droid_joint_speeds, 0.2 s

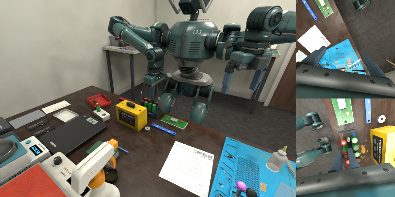R joints 105 16 -113 103 -79 69 -8, 405 -22 93, 0 0 -100, 100 0 0, 16. L joints 127 67 -115 111 -73 94 -89, 401 323 231, 0 -1 -100, -76 65 -1, 110. Torso joints 308. Base. Camera 950 316 436, -72 -49 -48, -57 82 0

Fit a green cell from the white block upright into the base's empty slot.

[-0.04, -0.02, -0.03, 0.00, -0.05, -0.04, 0.03, 0.92, 0.00, 0.00, 0.00, 0.00, 0.00, 0.00, 0.00, 0.00, 0.000, 0.000, 0.000, 0.00]
